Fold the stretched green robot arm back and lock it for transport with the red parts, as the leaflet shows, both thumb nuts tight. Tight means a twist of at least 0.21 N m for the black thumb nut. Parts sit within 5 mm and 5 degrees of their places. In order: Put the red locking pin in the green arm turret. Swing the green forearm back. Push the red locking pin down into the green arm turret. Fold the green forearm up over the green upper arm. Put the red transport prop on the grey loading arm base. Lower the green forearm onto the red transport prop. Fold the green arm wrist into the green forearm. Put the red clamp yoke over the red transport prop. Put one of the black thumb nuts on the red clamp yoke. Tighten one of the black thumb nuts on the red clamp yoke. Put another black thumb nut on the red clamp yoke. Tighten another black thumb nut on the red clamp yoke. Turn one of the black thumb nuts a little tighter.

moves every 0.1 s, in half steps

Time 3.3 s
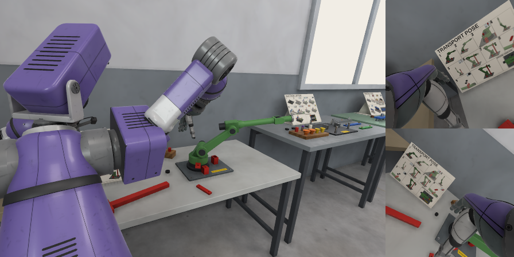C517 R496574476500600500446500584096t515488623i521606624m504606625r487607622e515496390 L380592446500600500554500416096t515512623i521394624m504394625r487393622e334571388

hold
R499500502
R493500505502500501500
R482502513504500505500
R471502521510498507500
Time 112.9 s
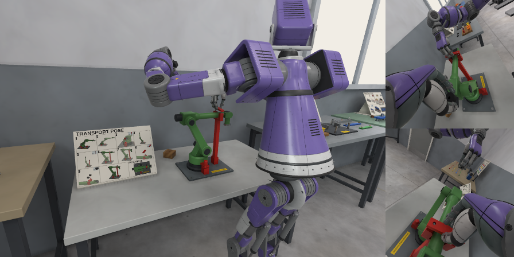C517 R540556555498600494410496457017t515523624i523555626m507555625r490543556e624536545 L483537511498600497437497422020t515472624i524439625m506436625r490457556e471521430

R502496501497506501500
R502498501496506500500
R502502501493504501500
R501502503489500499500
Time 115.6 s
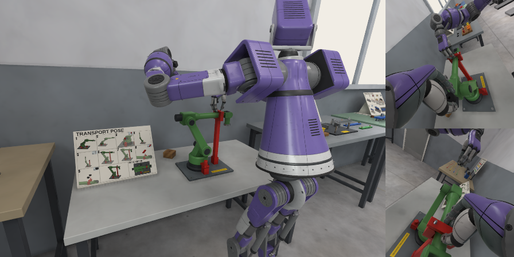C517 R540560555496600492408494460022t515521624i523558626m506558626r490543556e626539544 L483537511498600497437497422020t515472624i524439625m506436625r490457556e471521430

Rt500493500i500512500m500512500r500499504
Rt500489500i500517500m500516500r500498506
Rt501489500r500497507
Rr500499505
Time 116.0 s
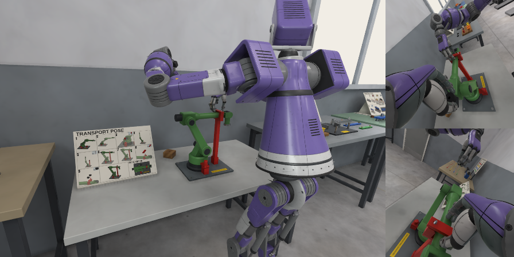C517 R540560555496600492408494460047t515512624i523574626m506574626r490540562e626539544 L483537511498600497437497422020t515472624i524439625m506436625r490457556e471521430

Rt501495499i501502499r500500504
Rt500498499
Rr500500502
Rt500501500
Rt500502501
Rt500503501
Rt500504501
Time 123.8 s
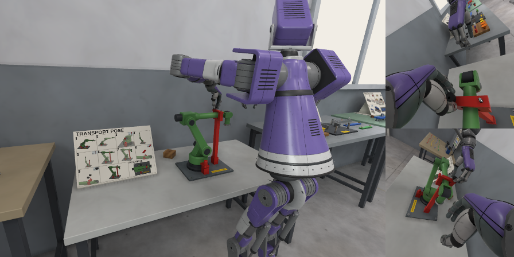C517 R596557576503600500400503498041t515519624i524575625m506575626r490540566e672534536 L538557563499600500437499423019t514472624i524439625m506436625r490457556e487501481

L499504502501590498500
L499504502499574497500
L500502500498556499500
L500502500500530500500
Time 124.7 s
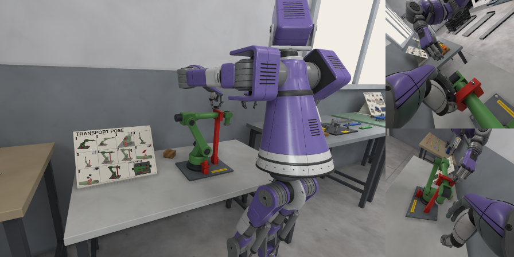C517 R596557576503600500400503498041t515519624i524575625m506575626r490540566e672534536 L538557563500600501405501470020t514472624i524439626m506435625r490457556e495511488

L500500500499498502500t500499500i500501500m500501500
L500498500499492502500t500501500i500499500m500499500
L500498500500482500500t500501500i499498500m500499500
L498500499500466500500t500501500i499498500m500498500
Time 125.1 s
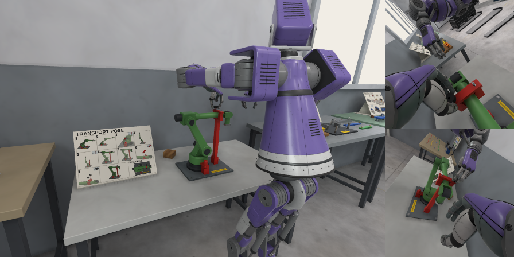C517 R596557576503600500400503498041t515519624i524575625m506575626r490540566e672534536 L538557563500600500408500461024t514474625i524437626m506434625r490457556e493511487

L498500499500444500500t500502500i500497500m500498500
L500500500500426500500t500505500i500492500m500494500r500501503
L500500500501416498500t501503499m500494499r500502506
L501500498501414498500t501502500m500497500r500503507
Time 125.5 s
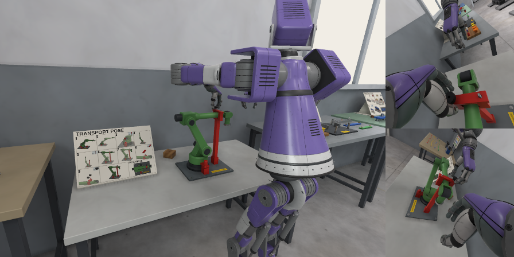C517 R596557576503600500400503498041t515519624i524575625m506575626r490540566e672534536 L538557563499600500440500420034t515477624i524429626m506428625r490459560e487507481

L503500499501410498500i500499500m500501500r500501506
L503500499500408500500r500500504e504484505
L502500501500404500500m500501500r500500503
L501498503500396500500
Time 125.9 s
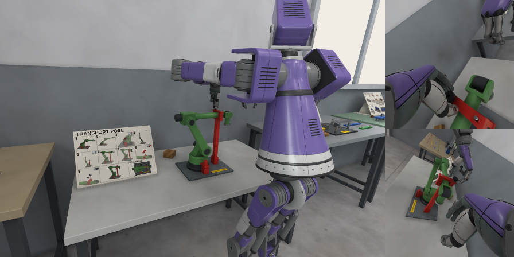C517 R596557576503600500400503498041t515519624i524575625m506575626r490540566e672534536 L538557563500600500502500400034t515478625i524429626m506429625r490460566e487503481

L501500503500388500500
L502498501500384500500e566494564
L502500501499382502500
L501498503499382502500
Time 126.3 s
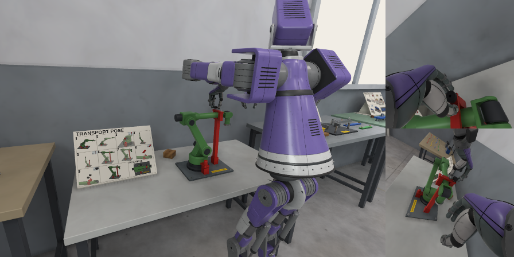C517 R596557576503600500400503498041t515519624i524575625m506575626r490540566e671533536 L538557563501600500574500433034t515478625i524429626m506429625r490460566e499503493

L502504501499386502500e590502561
L501502498497388501500e594474554
L501500498497396501500e594462545
L501496498497408501500
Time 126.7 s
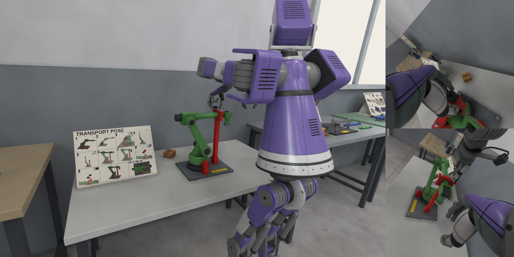C517 R596557576503600500400503498041t515519624i524575625m506575626r490540566e671534536 L538557563501600500600499495034t515478625i524429626m506429625r490460566e517500503

L501500498499424502500
L501502498499458502500
hold
hold
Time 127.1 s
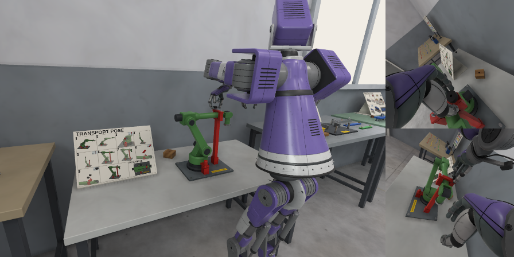C517 R596557576503600500400503498041t515519624i524575625m506575626r490540566e671534536 L538557563500600500595500530034t515478625i524429626m506429625r490460566e526501506

hold
L500500500500502500500t500495500i500505500m500504500
L499500502500506500500t500494500i500506500m500505500
L500500500500512500500t500494500i500506500m500505500e490490497
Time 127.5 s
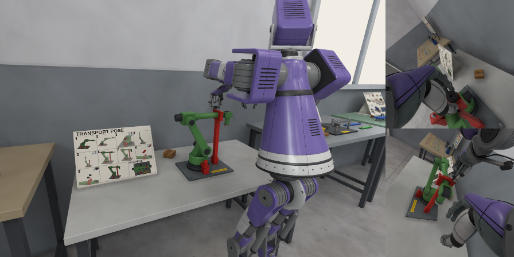C517 R596557576503600500400503498041t515519624i524575625m506575626r490540566e672534536 L538557563500600500596500527025t515473625i524433626m506433625r490460566e526501506

L500500500500522500500t500495500i500501500m500505500
L500500500500544500500t500497499i500503499m500501499e468472488
L500500500498564499500t501491497i499506498m500503498r500499498e455460478
L498500499498582499500t501485495i499510497m500505497r500500497
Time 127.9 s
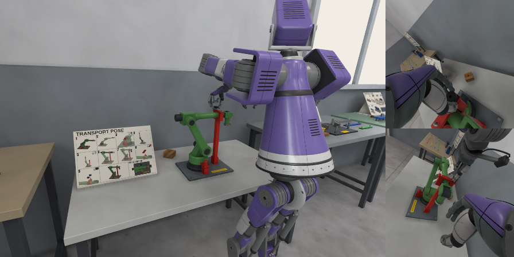C517 R596557576503600500400503498041t515519624i524575625m506575626r490540566e672534536 L538557563500600500600500492021t516471624i524434625m506435624r490460565e520496504

L501500498499596497500t501483495i499510497m500506498r500500497
L501500498501606498500r500500497
L498500499501612498500m499506498r500500497
L498498499500614500500r500500497
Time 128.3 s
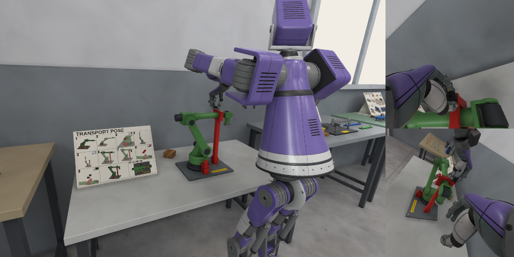C517 R596557576503600500400503498041t515519624i524575625m506575626r490540566e672534536 L538557563500600500566500425020t516470624i525435625m506436624r490460561e503493494

L500500500500612500500r500500497e425500436
L500500500501614498500
L498500499499612497500r500499497
L498500499499598497500e463512463
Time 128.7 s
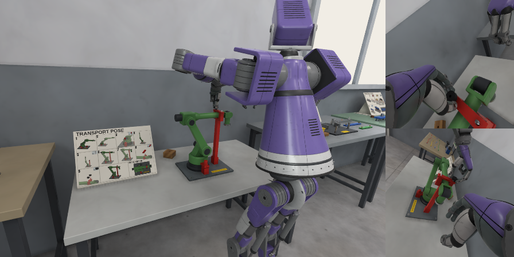C517 R596557576503600500400503498041t515519624i524575625m506575626r490540566e672533536 L538557563499600499501499400020t516470624i525435625m506436624r490459558e490494482

L499500502501586498500
L499500502501580498500i498510497r500499499
L499500502501578498500
L499500502500580500500e507556513
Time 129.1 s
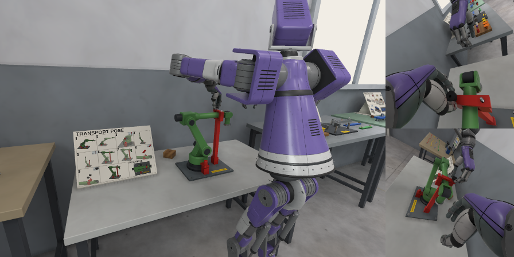C517 R596557576503600500400503498041t515519624i524575625m506575626r490540566e672534536 L538557563500600500439500421020t515470624i524435625m506436624r490458556e487499480

L499500502500580500500e519568524
L497500501500586500500
L500500500500584500500
L502500501500552500500
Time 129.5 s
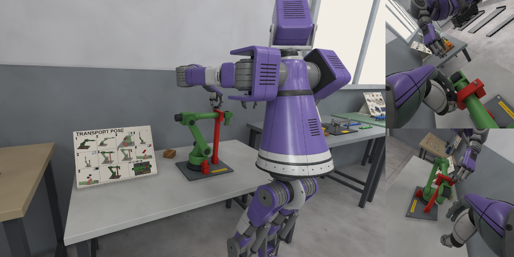C517 R596557576503600500400503498041t515519624i524575625m506575626r490540566e672533536 L538557563500600500408500461020t515470624i524435625m506436624r490458556e493510487

L500500500500522500500
hold
Lt500485495r499499499
Lt500489497i499507498m501504499r500499500
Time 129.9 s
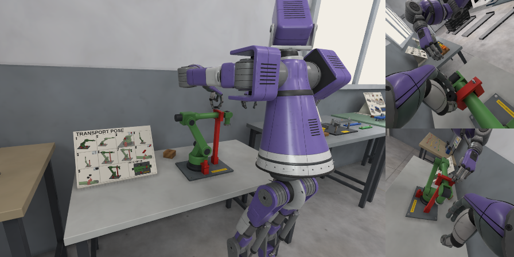C517 R596557576503600500400503498041t515519624i524575625m506575626r490540566e671533536 L538557563500600500404500470020t515470624i524435625m506436624r490457556e495510488

L500498500500498500500t500497500i500502500m500501500r500500501
L500496500500492500500t500501500i500499500m500499500r501501501
L500496500500484500500t500501500i500499500m499499500r500501500
L500498500500472500500t500501500i500498500m500498500
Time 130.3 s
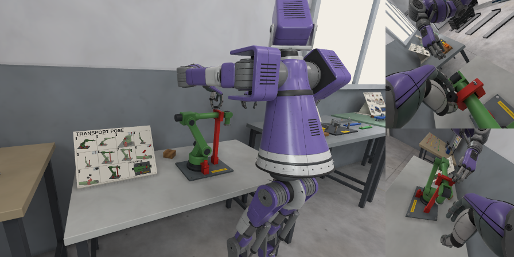C517 R596557576503600500400503498041t515519624i524575625m506575626r490540566e671533536 L538557563500600500406500465023t515472624i524434625m506435625r490458557e494510487

L498500499500448500500t501502500i500497500m500498500
L498500499500428500500t501504500i500496500m500496500e463470463
L501498498500420500500i500497500m500498500
L503498499500416500500t500503500m500498500r500501505
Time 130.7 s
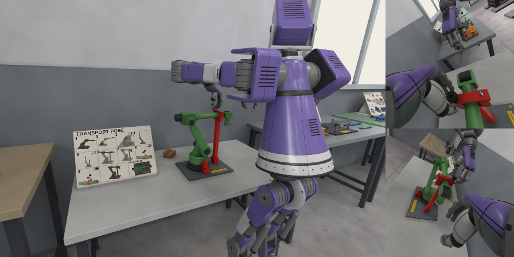C517 R596557576503600500400503498041t515519624i524575625m506575626r490540566e671534536 L538557563499600500437499422031t516476624i524429626m505431625r490458556e488505481

L503500499500416500500i499500500m501499500r500502506
L503500499500416500500m501498501r500501507e500476500
L502500501501414498500r500500505
L502500501501402498500m500499500
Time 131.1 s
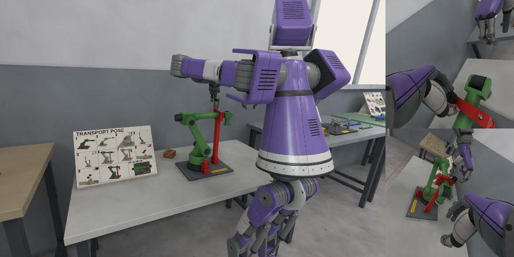C517 R596557576503600500400503498041t515519624i524575625m506575626r490540566e672534536 L538557563500600499493500400033t516477625i524429626m506429626r490460564e487499481

L501498503502392501500r500500502
L501500503501384503500e561490559
L501500503499382502500
L502498501500386500500e581500565
